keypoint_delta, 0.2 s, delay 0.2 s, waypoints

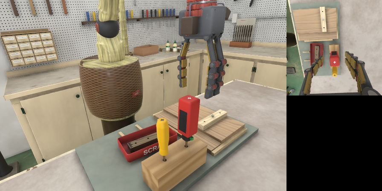R 128 162 409, 0 100 -2, 57 -1 -82, 80. Base. Camera 435, -3 41 91, 100 7 0

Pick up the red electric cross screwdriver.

R495505497500500499500499499 B500499500
